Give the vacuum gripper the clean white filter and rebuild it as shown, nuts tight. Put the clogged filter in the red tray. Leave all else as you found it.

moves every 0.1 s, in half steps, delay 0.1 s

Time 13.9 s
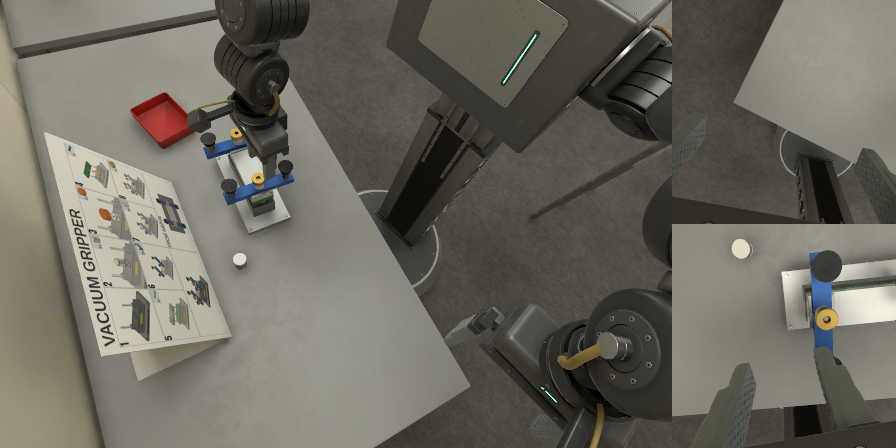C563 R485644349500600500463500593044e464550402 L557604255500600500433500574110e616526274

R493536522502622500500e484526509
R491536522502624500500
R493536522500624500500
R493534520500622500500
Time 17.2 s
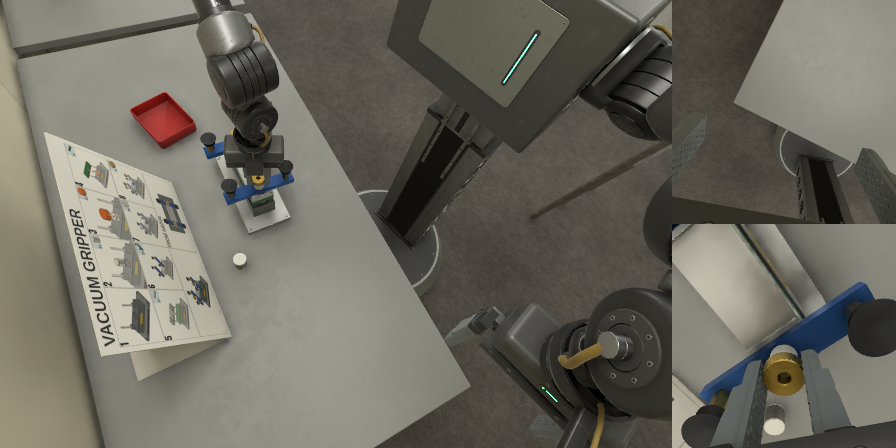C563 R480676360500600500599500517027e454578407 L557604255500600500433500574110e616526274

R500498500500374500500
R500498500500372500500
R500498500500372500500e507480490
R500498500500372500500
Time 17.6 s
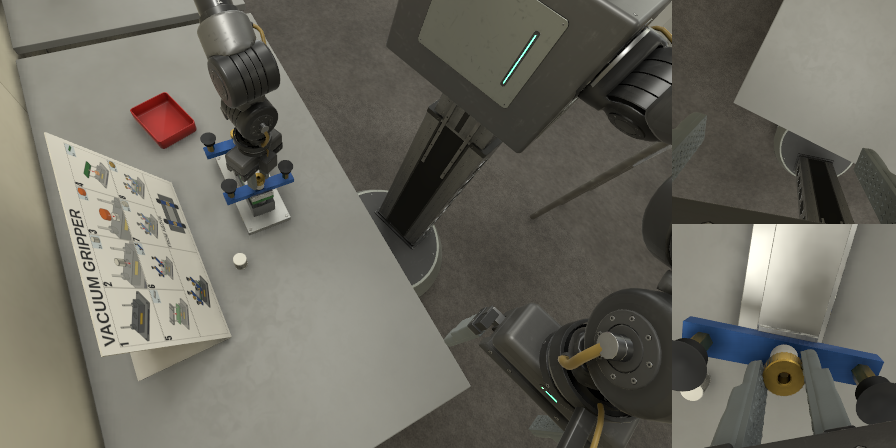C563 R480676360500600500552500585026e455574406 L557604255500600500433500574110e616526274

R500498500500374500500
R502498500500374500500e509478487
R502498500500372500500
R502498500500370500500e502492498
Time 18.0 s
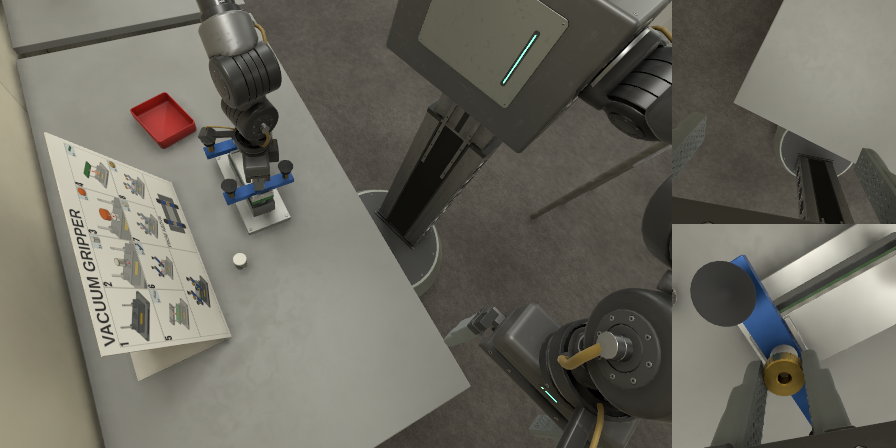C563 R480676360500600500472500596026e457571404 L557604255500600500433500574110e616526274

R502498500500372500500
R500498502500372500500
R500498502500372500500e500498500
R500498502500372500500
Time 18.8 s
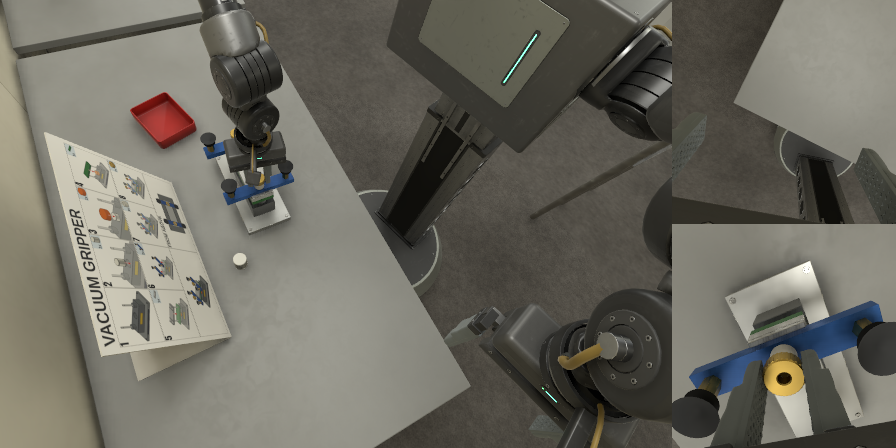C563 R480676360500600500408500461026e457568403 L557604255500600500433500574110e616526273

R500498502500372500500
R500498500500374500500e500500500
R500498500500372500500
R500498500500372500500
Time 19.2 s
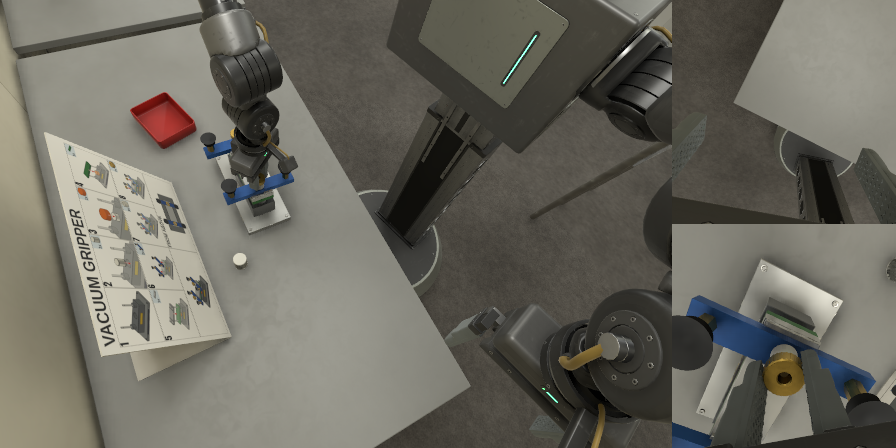C563 R481676360500600500468500405026e457568403 L557604255500600500433500574110e616526274

R500498500500380500500
R500498500500418500500
hold
R500498500500492500500
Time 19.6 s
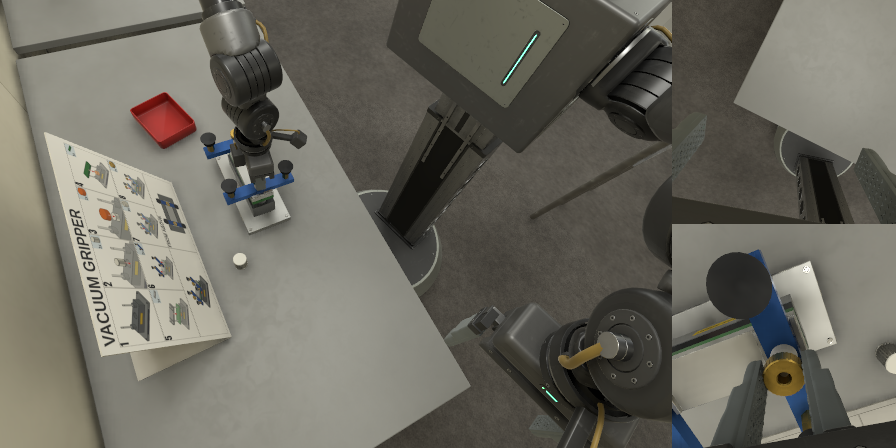C563 R481676360500600500534500406026e458567402 L557604255500600500433500574110e616526274

hold
hold
R500498500500504500511
R500498500500514500500
R500498500500550500500
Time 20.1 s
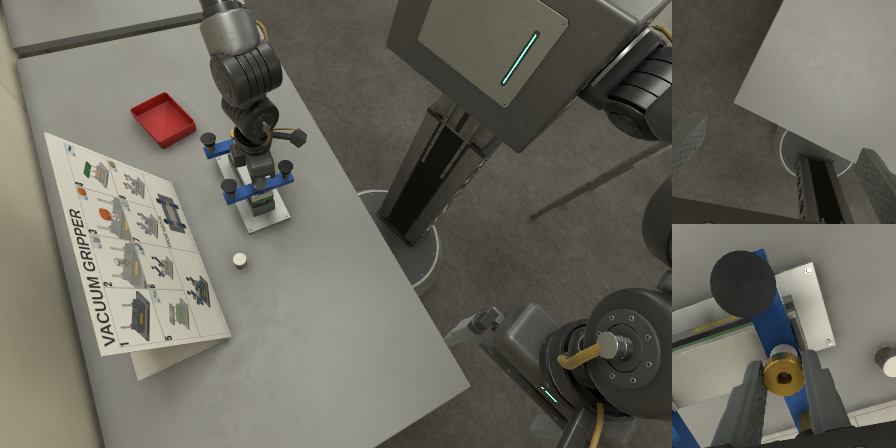C563 R481676360500600500534500406026e458567402 L557604255500600500433500574110e616526274

R500500502500590500500
R500502502500620500500
R500502502500630500500
R500500500500634500500e494516506
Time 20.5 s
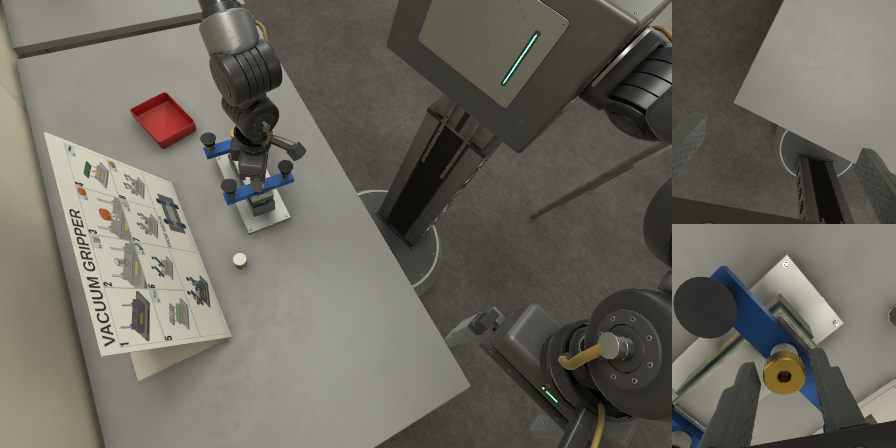C563 R481676360500600500486500401037e457569404 L557604255500600500433500574110e616526274

R500500500500634500500
R500498500500632500500
R502500500500632500500
R500500500500632500500
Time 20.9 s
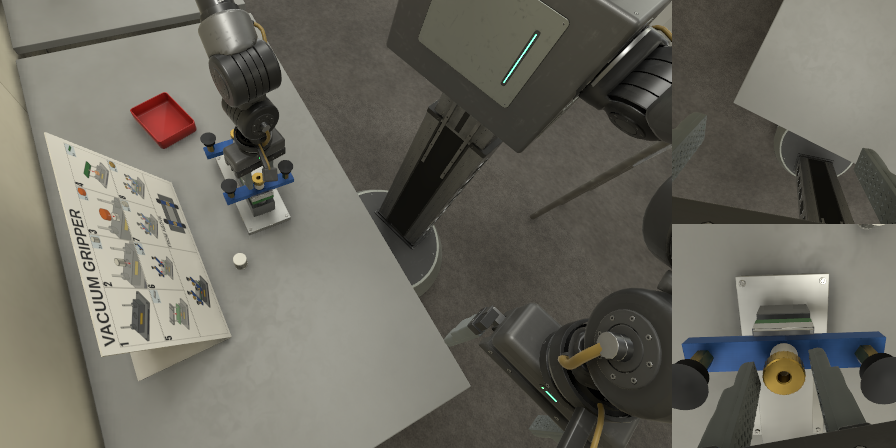C563 R480676360500600500415500448037e455573405 L557604255500600500433500574110e616526274

R500500500500632500500e494516508
R500500500500632500500
R502500500500634500500
R500500500500632500500e496516506
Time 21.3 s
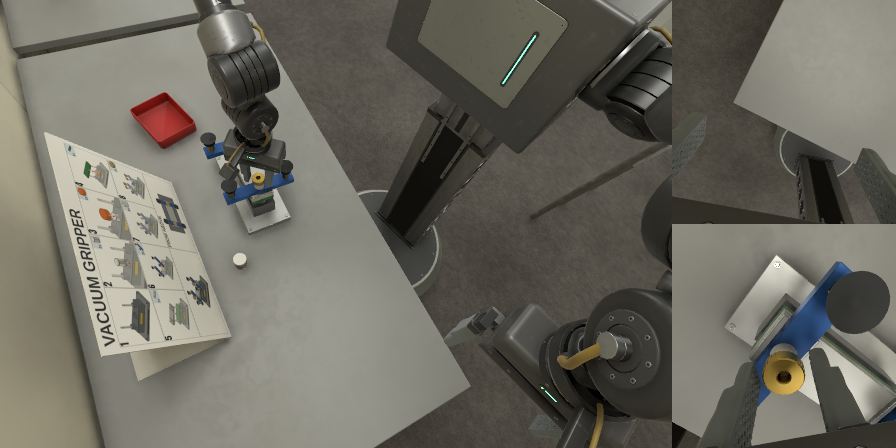C563 R481676360500600500409500542037e454578407 L557604255500600500433500574110e616526274

R500500500500632500500
R500500502500632500500
R500500502500634500500
R500500500500632500500e498512502 Le500500498
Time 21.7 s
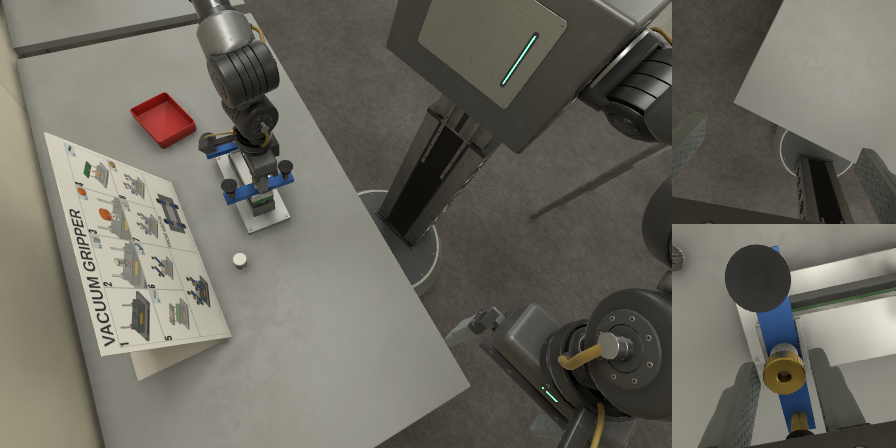C563 R481676360500600500464500593037e454580408 L557604255500600500433500574110e616526274

R500500500500632500500e502492494 Le500500496
R500500500500630500500
R500498500500632500500
R502500500500632500500e502498498 Le498500500
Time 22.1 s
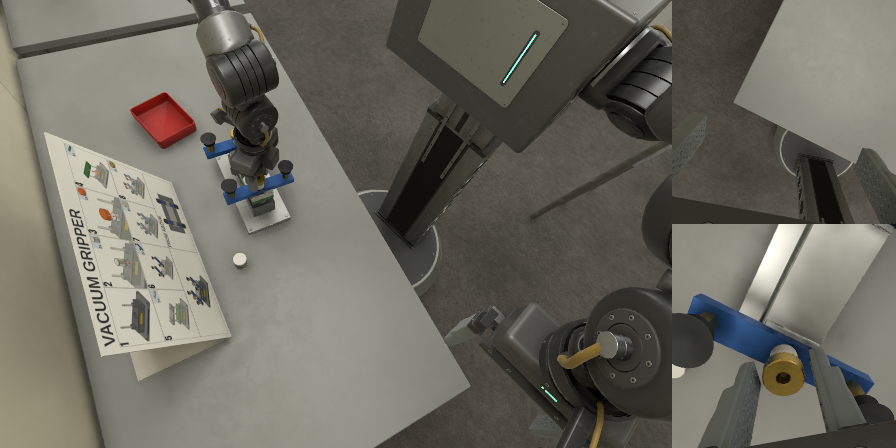C563 R480676360500600500558500582037e453582409 L557604255500600500433500574110e616526273

R500500500500634500500e504488494
R500500500500632500500
R500500502500632500500
R500500502500630500500e496518506
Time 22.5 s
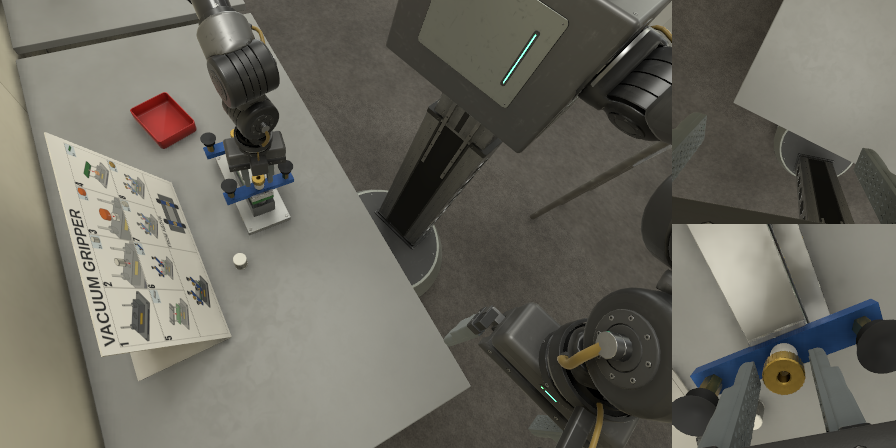C563 R480676360500600500598500518037e454581408 L557604255500600500433500574110e616526273

R500500500500624500500e500494498
R500500500500584498500
R500498500500540500500
hold
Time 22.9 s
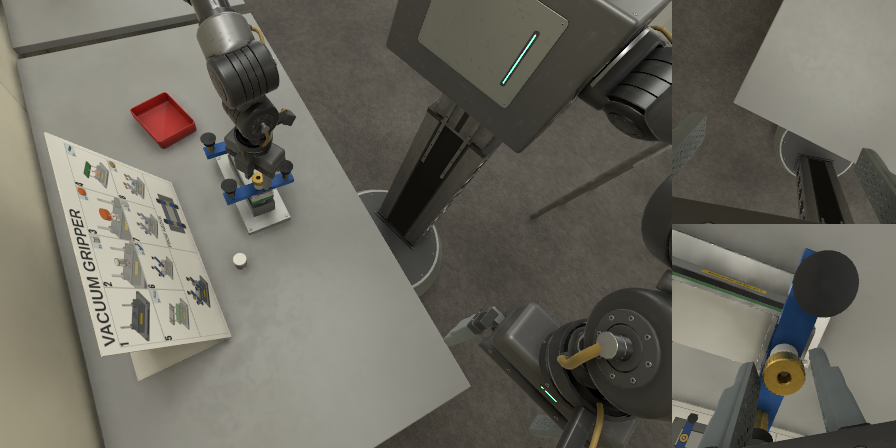C563 R480676360500600500583500445037e454582408 L557604255500600500433500574110e616526273

hold
R500500500
R500500500500498500481
R500500500500494500500
R502500500500470500500e500490498
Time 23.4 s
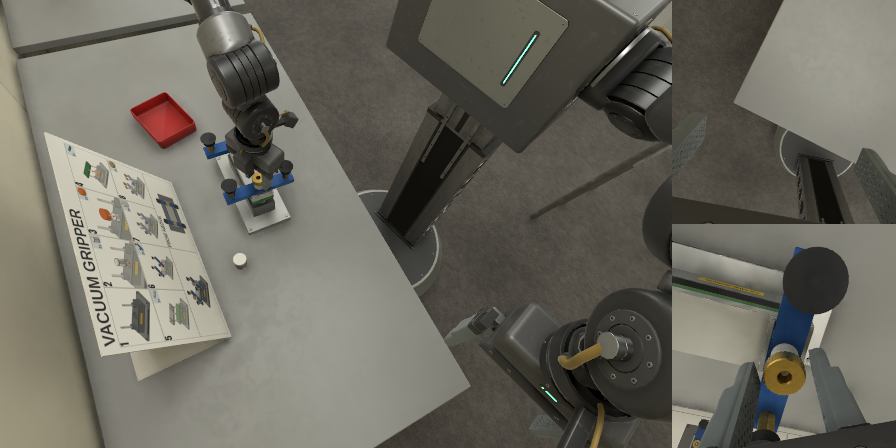C563 R480676360500600500581500441037e454582408 L557604255500600500433500574110e616526273

R500500500500428500500
R500500500500392500500
R500500500500372500500e504482494
R500500500500368500500
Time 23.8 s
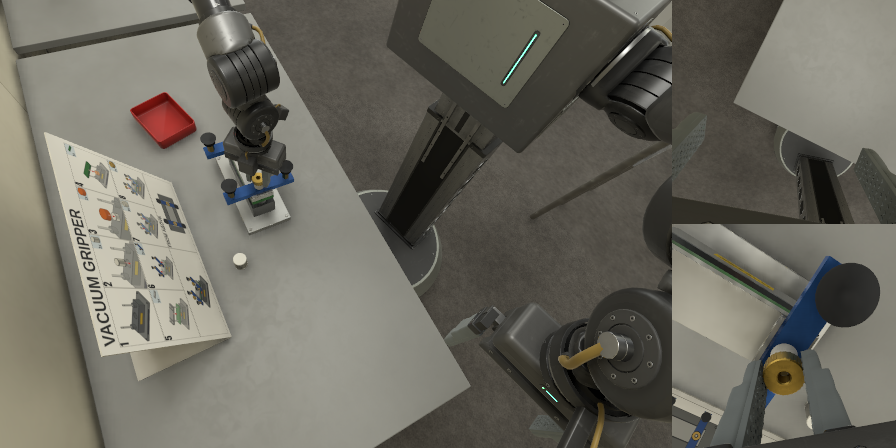C563 R480676360500600500597500478027e454580408 L557604255500600500433500574110e616526273

R500500500500366500500e506478492
R500500500500368500500
R500500500500368500500
R500500500500368500500e507478490
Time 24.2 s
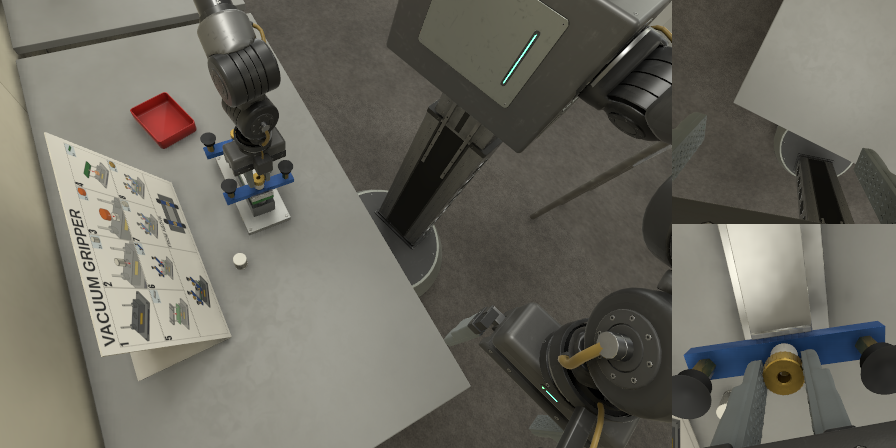C563 R480676360500600500573500569027e455575406 L557604255500600500433500574110e616526273

R500500500500368500500
R502500500500366500500
R502500500500368500500e507480490
R502500500500368500500
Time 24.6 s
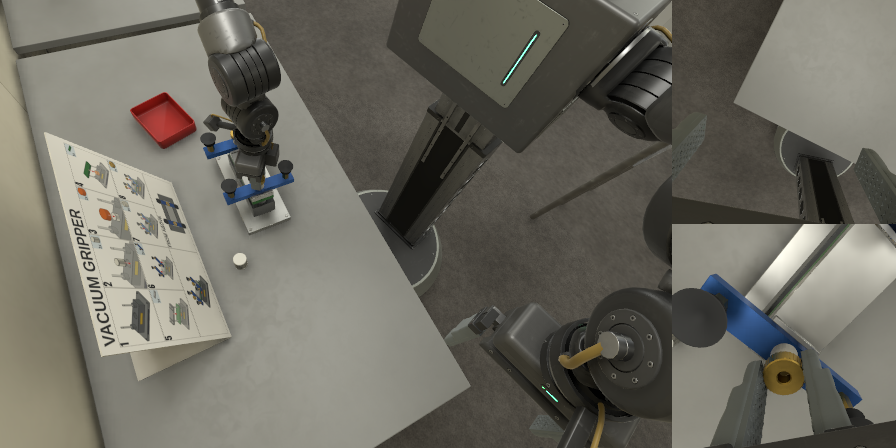C563 R480676360500600500505500600027e456572405 L557604255500600500433500574110e616526273

R502500500500368500500
R502500500500368500500
R500500500500366500500e500498500
R500500500500366500500
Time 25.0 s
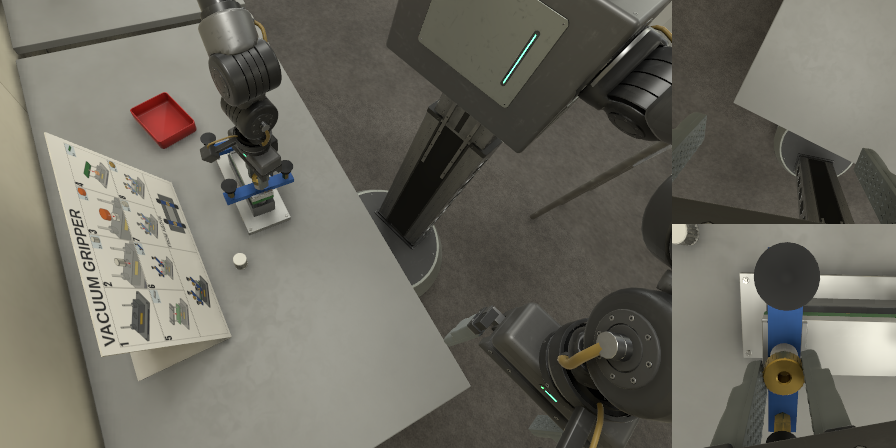C563 R480676360500600500427500568027e457569403 L557604255500600500433500574110e616526273

R500500500500368500500e498504502
R500500500500368500500
R500500500500368500500
R500500500500366500500e498498502
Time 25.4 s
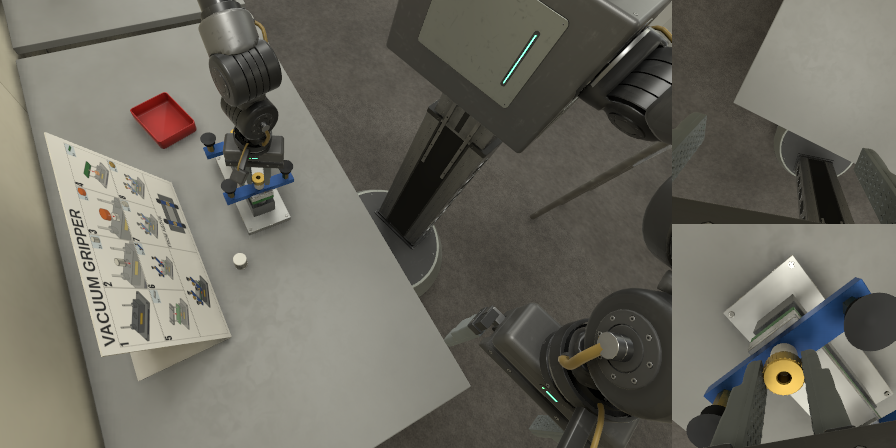C563 R480676360500600500401500487027e457569403 L557604255500600500433500574110e616526273

R500500500500368500500e496506504
R500500500500368500500
R500500500500368500500e498502502
R500500500500368500500
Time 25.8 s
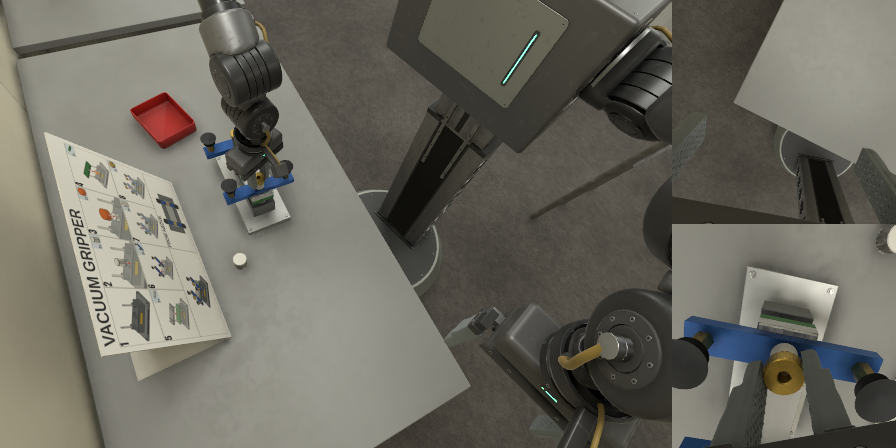C563 R480676360500600500447500415027e457569403 L557604255500600500433500574110e616526273

R500500500500366500500
R500500500500392500500
R500500500500440500500
hold
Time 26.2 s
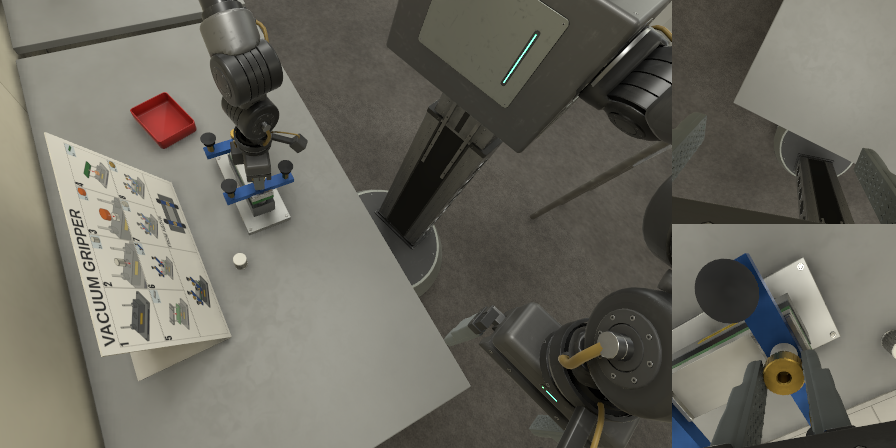C563 R480675360500600500527500404027e458567402 L557604255500600500433500574110e616526273

hold
hold
R500500500500502500510
R500500500500512500500
R500500500500550500500
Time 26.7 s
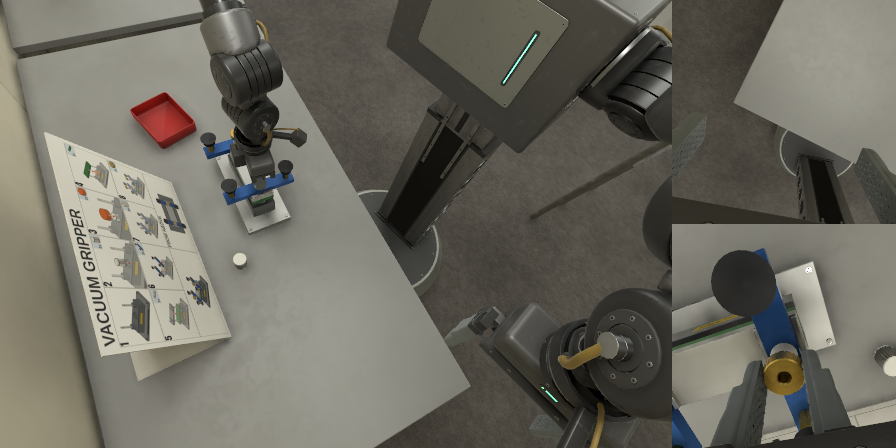C563 R480675360500600500535500406027e458567402 L557604255500600500433500574110e616526273

R500500500500592500500
R500500502500622500500
R500500500500630500500
R500500500500632500500
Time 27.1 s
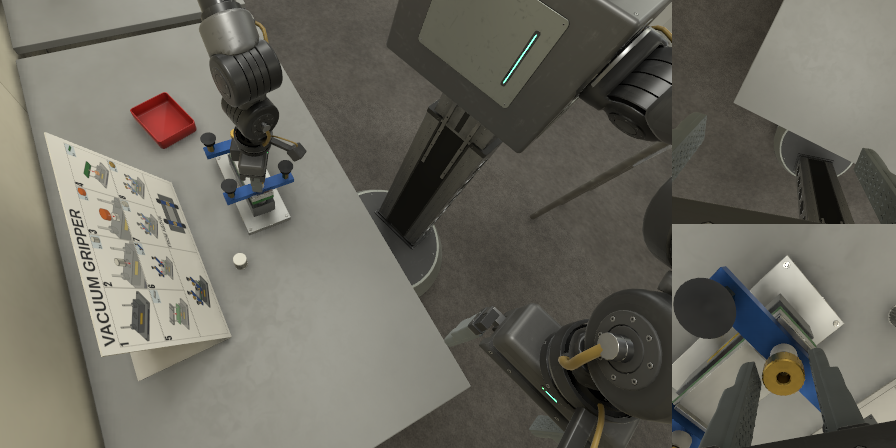C563 R481675360500600500486500401037e457570404 L557604255500600500433500574110e616526273

R500500500500632500500
R500500500500632500500e494516508
R500500500500634500500
R500500500500632502500
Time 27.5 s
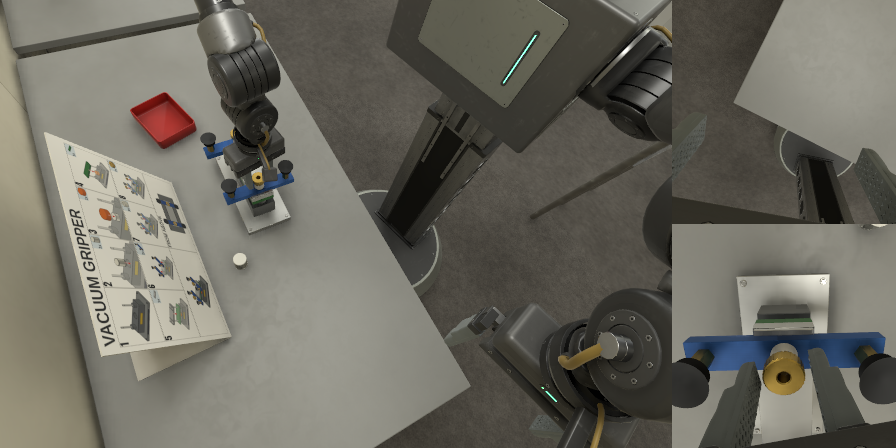C563 R480676360501600500410501457037e455575406 L557604255500600500433500574110e616526273

R500500502500632502500
R500500502500632500500e498516504
R500500500500634500500
R502500500500634500500
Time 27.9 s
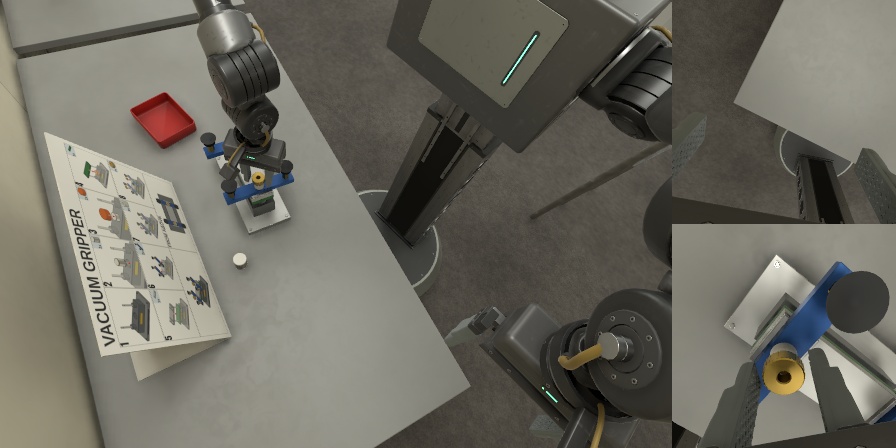C563 R480675360500600500409500542037e454578407 L557604255500600500433500574110e616526273

R502500500500632500500
R500500500500630500500
R500500500500634500500e498510504
R500500500500632500500e502490498
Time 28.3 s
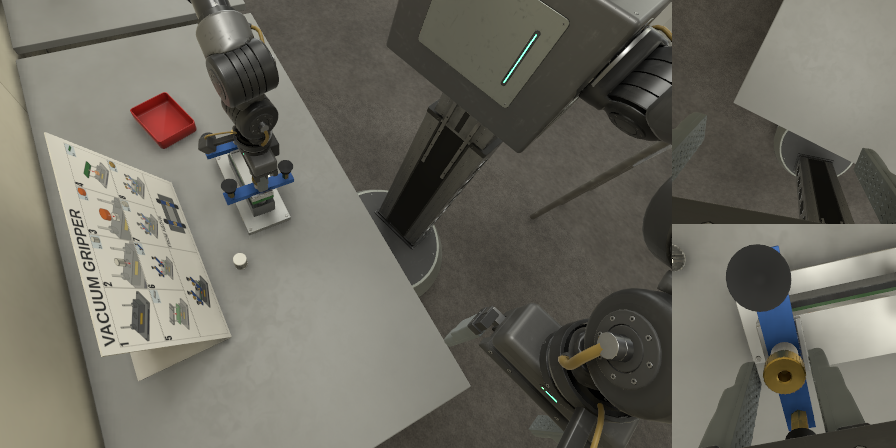C563 R481675360500600500464500593037e453582409 L557604255500600500433500574110e616526273

R500498502500632500500
R500500500500632500500
R500498500500632500500e500500498 Le500500498
R500502500500632500500e504490494
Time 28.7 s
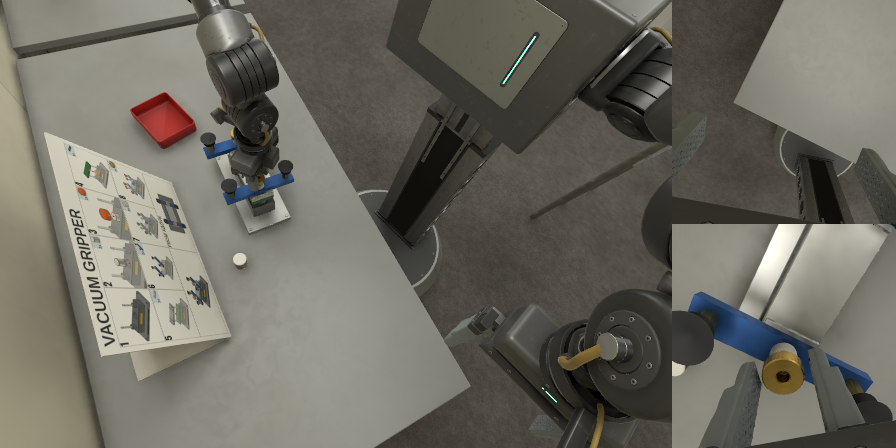C563 R481675360500600499558500581037e453582409 L557604255500600500433500574110e616527273

R500500500500632500500
R502500500500634500500e500506500
R500498500500632500500e500492498
R500500502500632500500
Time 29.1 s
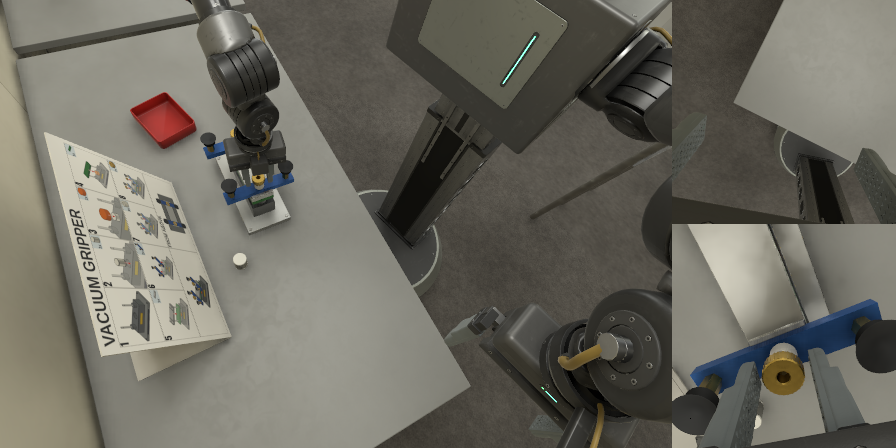C563 R481675360500600500598500518037e453582409 L557604255500600500433500574110e616527273

R500500502500624498500
R500502502500584498500e498510504 Le500502502
R498498500500538500500
R500500500
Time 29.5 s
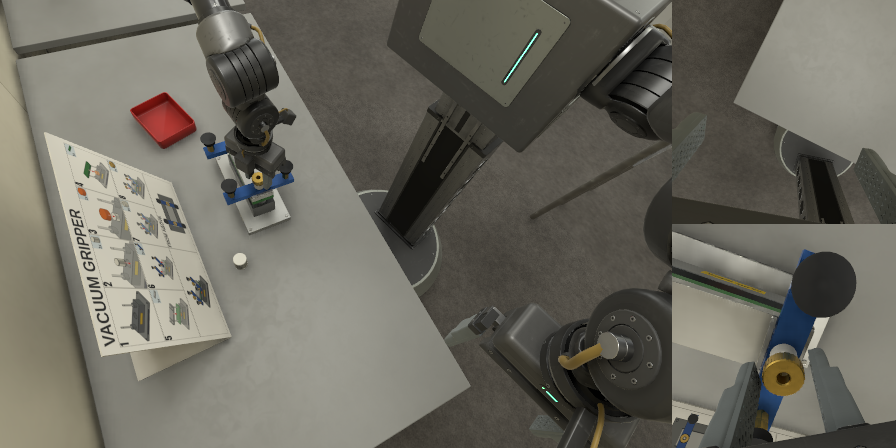C563 R481675360500600500583500444037e453582409 L557604255500600500433500574110e616526273

hold
hold
R500500500500496500481
R500500500500486500500
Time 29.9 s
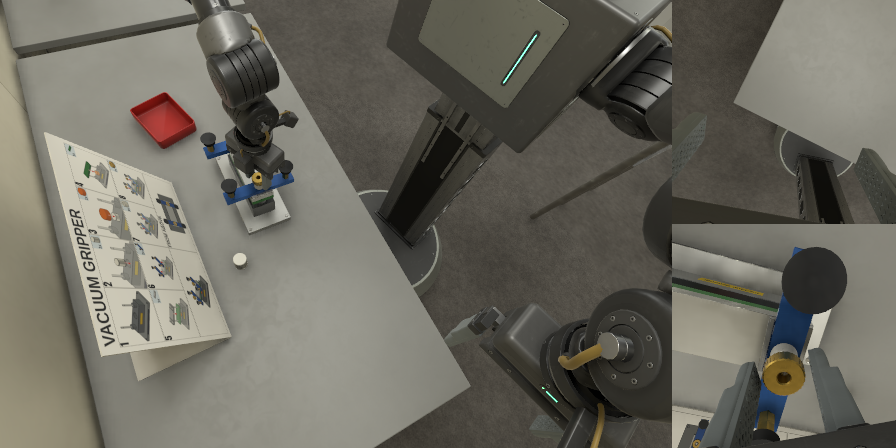C563 R481675360500600500581500441037e453582408 L557604255500600500433500574110e616526273

R500500500500448500500
R500498500500408500500
R500498500500380500500e502480496
R500498500500370500500
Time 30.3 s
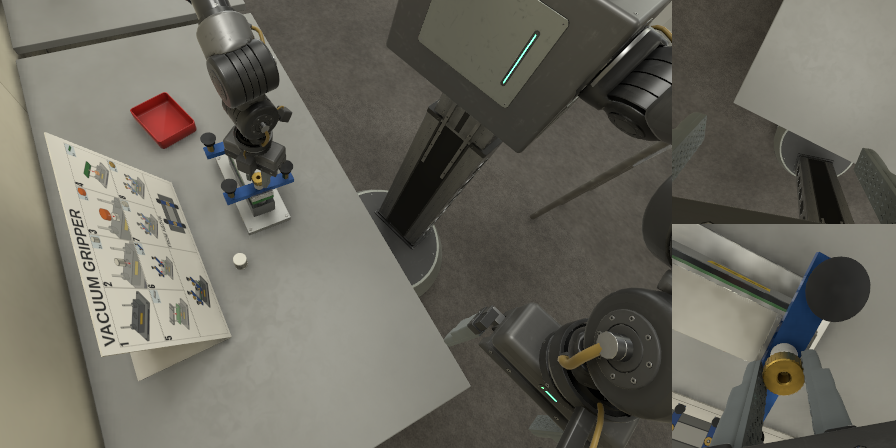C563 R480676360500600500597500478027e454580408 L557604255500600500433500574110e616526273

R500498500500368500500
R500498500500368500500e506480492
R500498500500368500500
R500498500500368500500
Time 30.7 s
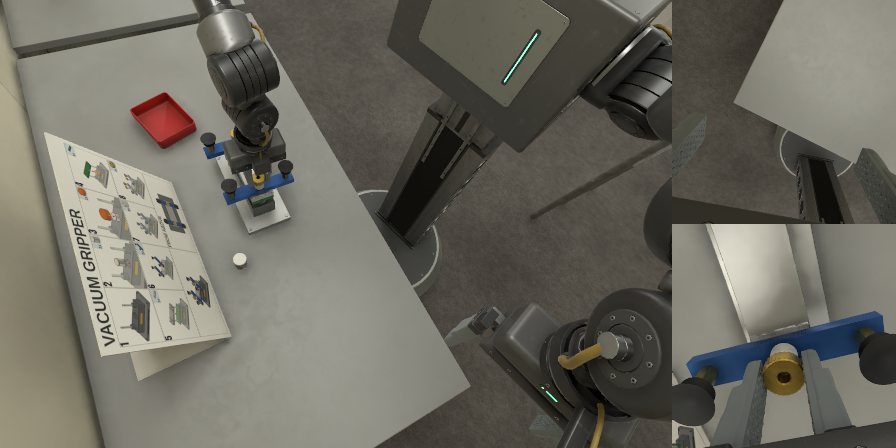C563 R480676360500600500580500560027e454576407 L557604255500600500433500574110e616526273

R500498500500368500500e507480490
R500498500500368500500
R502498500500366500500
R502498500500368500500e506480494
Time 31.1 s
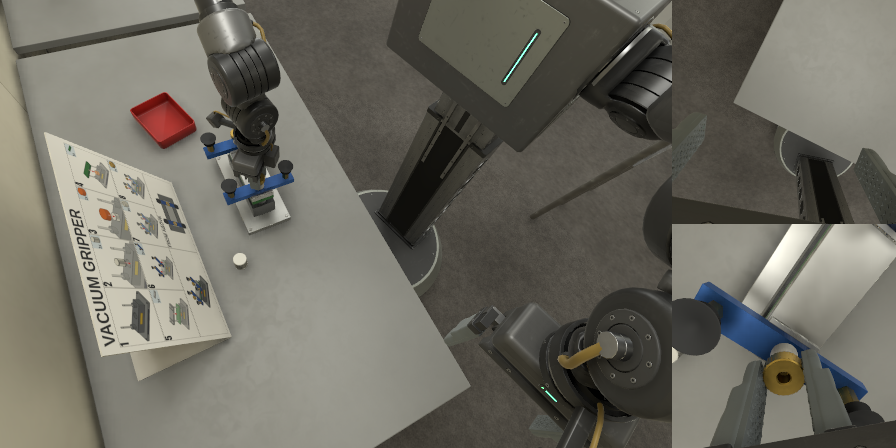C563 R480675360500600500504500600027e455573405 L557604255500600500433500574110e616526273

R502498500500368500500
R500498500500368500500e508476492
R500498500500368500500
R500498500500368500500e502492498
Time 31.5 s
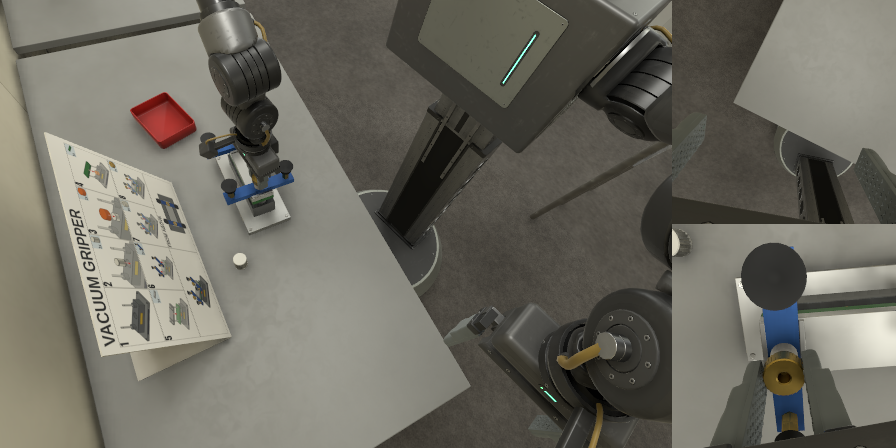C563 R480675360500600500426500568027e457569403 L557604255500600500433500574110e616526273

R500498500500368500500
R500498500500366500500
R500498500500368500500e500500500
R500498500500368500500
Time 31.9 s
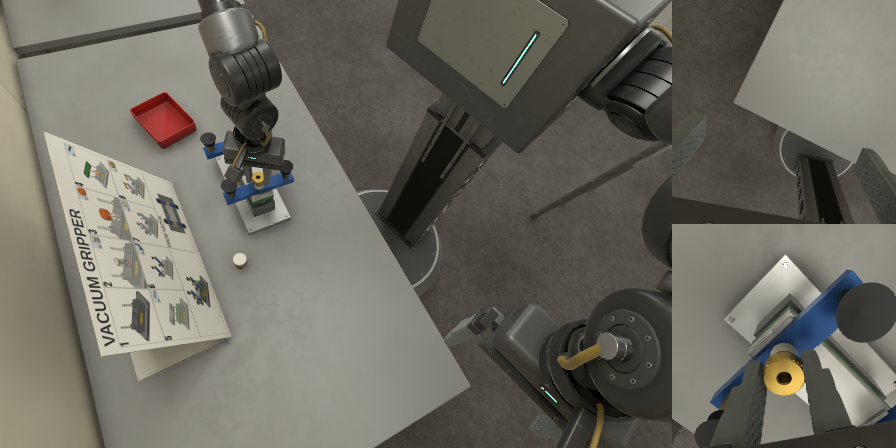C563 R480675360500600500400500498027e457568403 L557604255500600500433500574110e616526273

R500498500500370500500
R500498500500366500500e498502502
R500498500500366500500
R500498500500366500500
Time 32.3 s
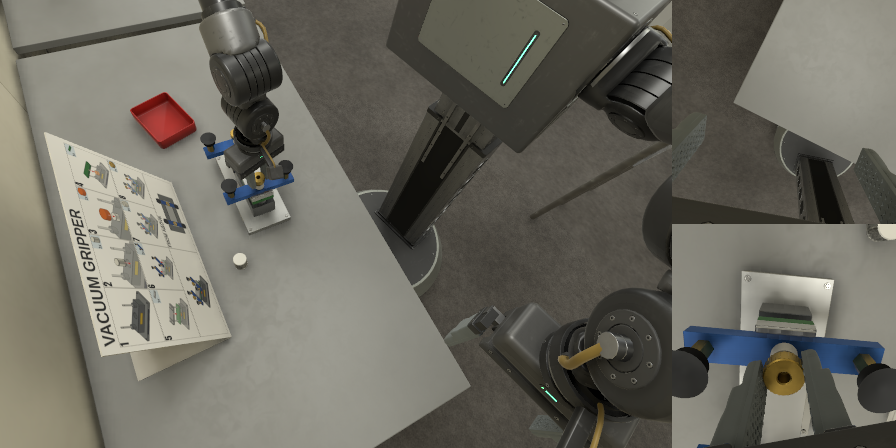C563 R480675360500600500446500416027e457569403 L557604255500600500433500574110e616526273

R500498500500366500500
R500498500500376500500
R500498500500416500500
hold
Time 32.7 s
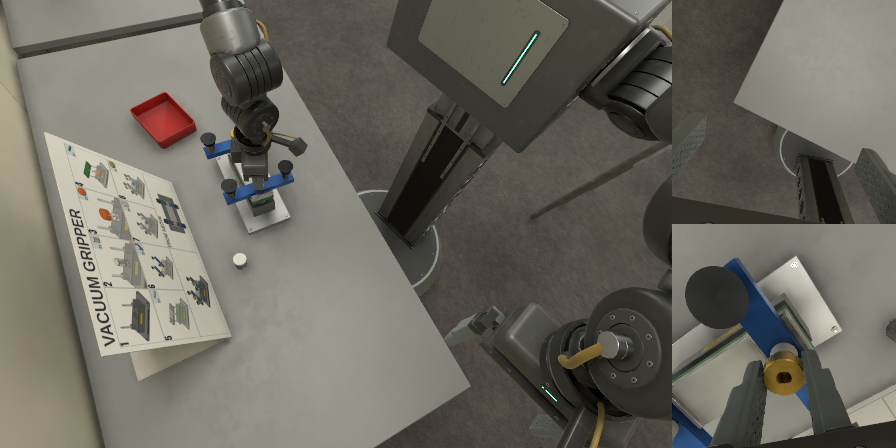C563 R480675360500600500519500402027e458567402 L557604255500600500433500574110e616526273

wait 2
R500498500500500500500
hold
R500498500500502500510
R500498500500504500500
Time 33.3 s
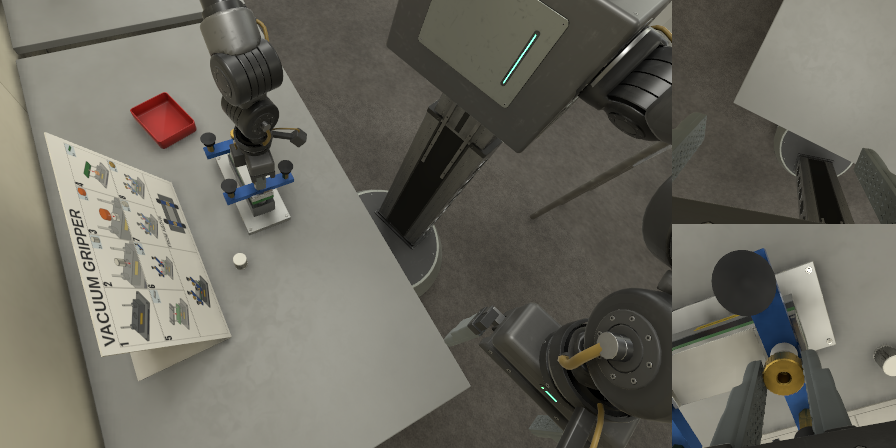C563 R480675360500600500535500406027e458566402 L557604255500600500433500574110e616526273

R500498500500530500500
R500500502500572500500
R500502502500608500500
R500502502500626500500e492516508
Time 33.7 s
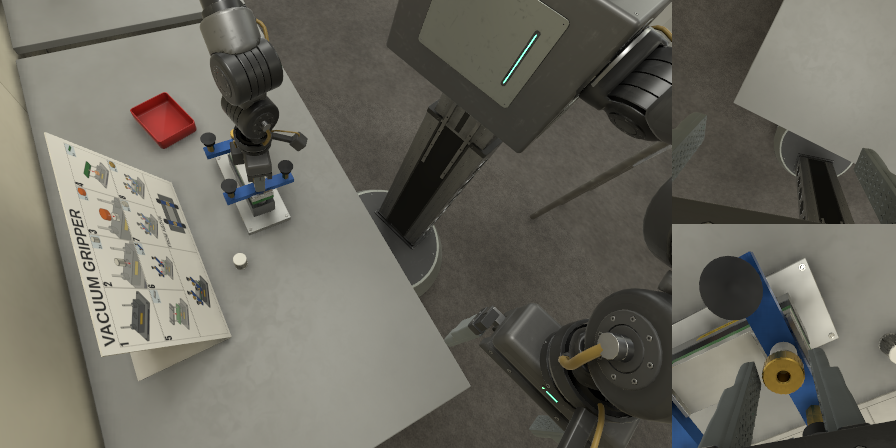C563 R480675360500600500516500401037e458567402 L557604255500600500433500574110e616526273

R502500500500630500500
R500500500500632500500
R500500500500632500500
R500500500500632500500
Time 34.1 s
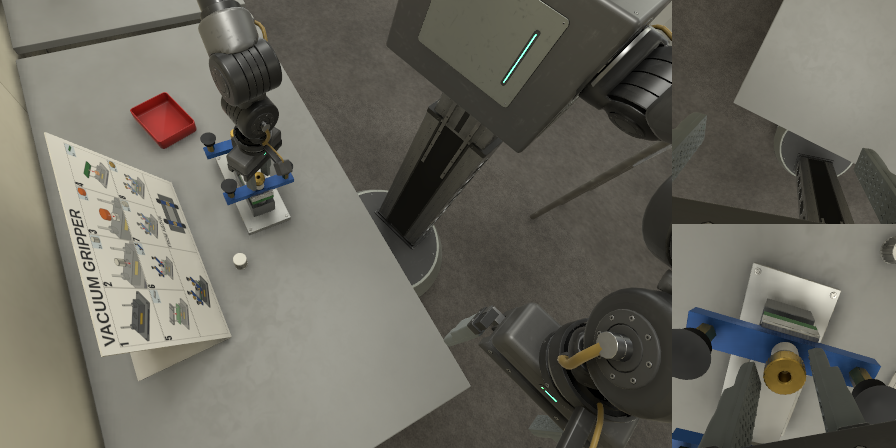C563 R481675360500600500428500430037e456572405 L557604255500600500433500574110e616526273

R500500500500632500500e494516508
R500500500500632500500
R500500500500632502500
R500498500500630502500
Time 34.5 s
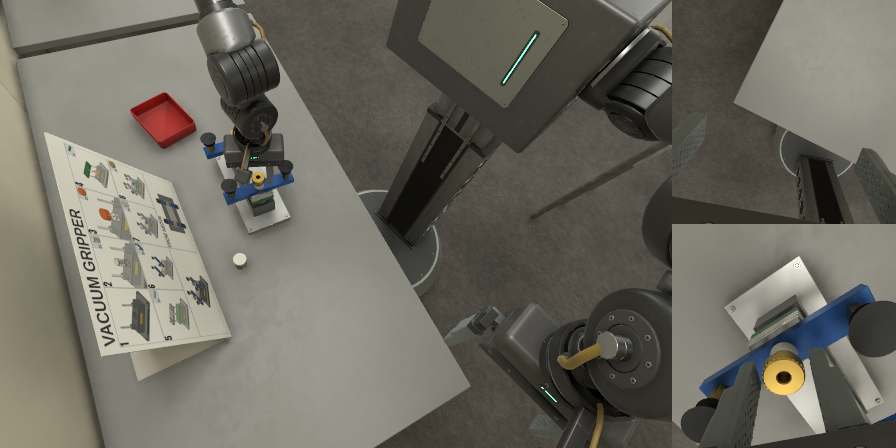C563 R480675360501600500400501500037e455574406 L557604255500600500433500574110e616527273

R500500500500632500500e494516508
R500500500500634500500
R500500500500632500500
R502500500500632500500
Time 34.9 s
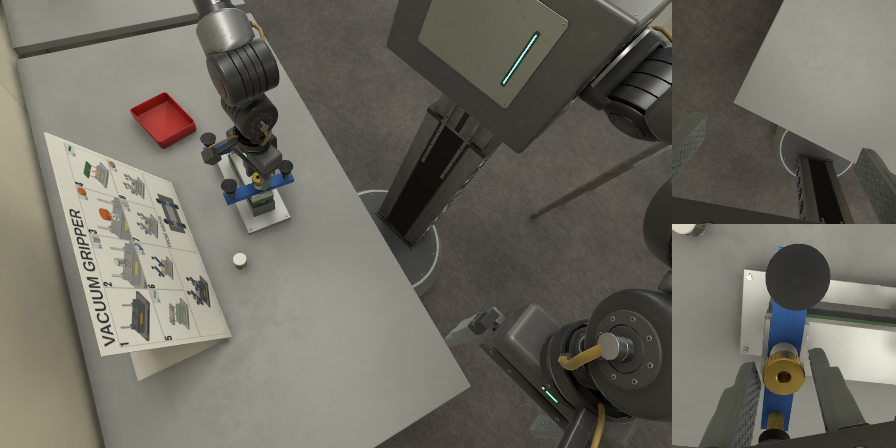C563 R480675360500600500444500583037e454579408 L557604255500600500433500574110e616526273

R500500502500632500500e494516508
R500500500500632500500
R500500500500632500500e502494498
R502500500500634500500e502492496
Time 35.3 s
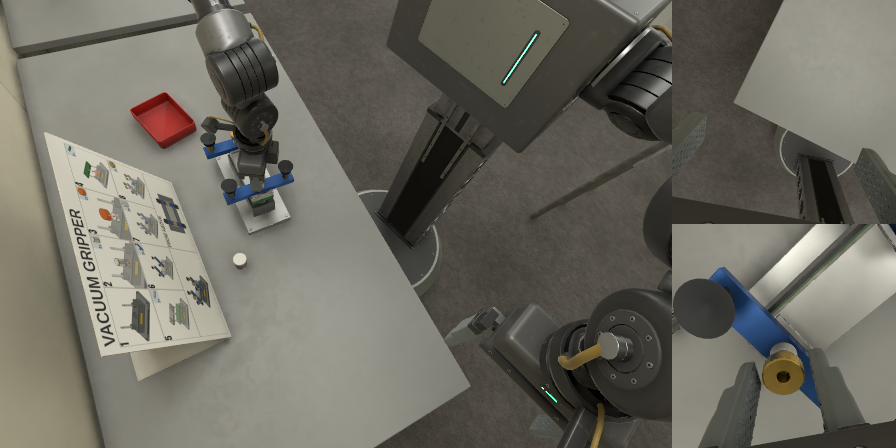C563 R480675360500600500527500596037e453582409 L557604255500600500433500574110e616526273

R500498500500632500500
R502500500500632500500e498508502
R500500502500634500500e502496498
R500500502500634500500
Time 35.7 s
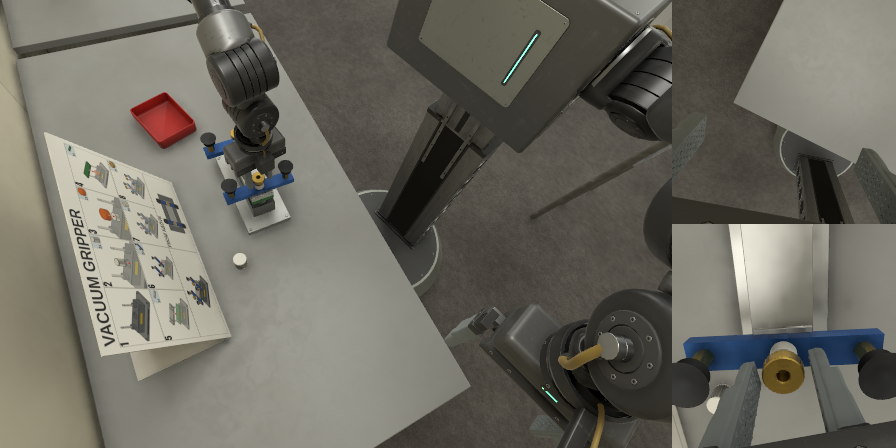C563 R481675360500600500586500550037e453582409 L557604255500600500433500574110e616526273

R500500500500630498500e500504502 Le498498500
R500502500500632498500
R498500500500606500500
R500500502500560500500
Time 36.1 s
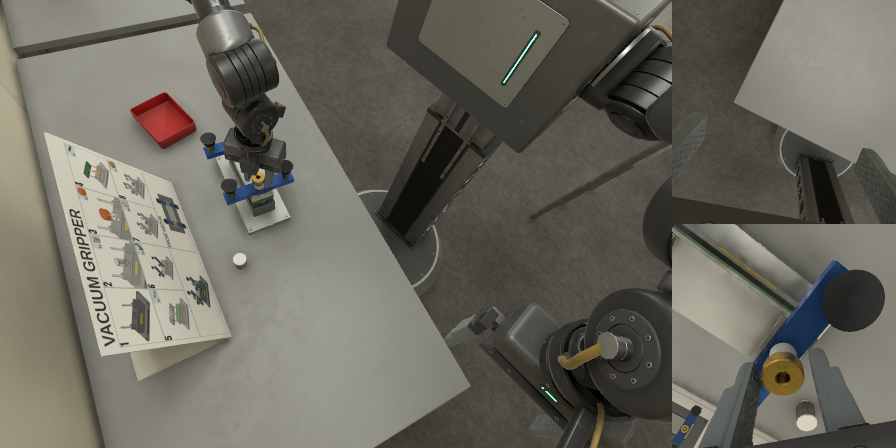C563 R480675360500600500590500456037e453583409 L557604255500600500433500574110e616526273

hold
hold
hold
R500500500500496500481
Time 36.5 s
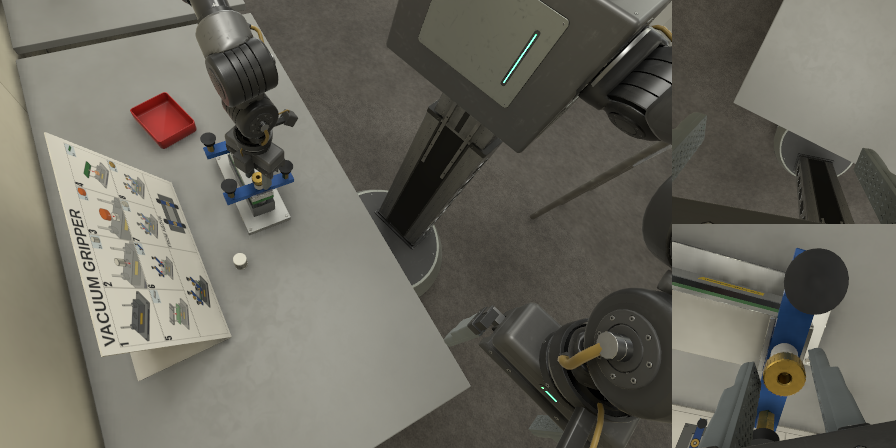C563 R481675361500600500582500442037e453583409 L557604255500600500433500574110e616526273

R500500500500488500500
R500498500500450500500
R500498500500408500500e506482492
R500498500500380500500
